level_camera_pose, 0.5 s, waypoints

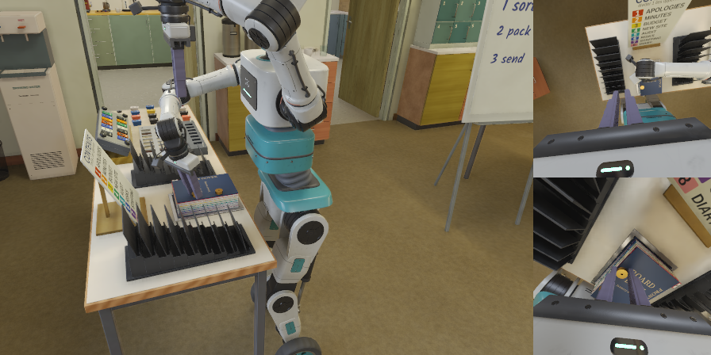R -225 654 1060, 19 96 21, -77 2 64, 26. L -214 273 939, 0 100 -1, -35 0 94, 14. Base. Camera 1540, 1 49 87, 100 -3 0
R444664515519596521423502564026 L446568485500600499465500594014 B500500500

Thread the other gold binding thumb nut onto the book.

R444664515519596521423502564037 L446568485500600499466500594014
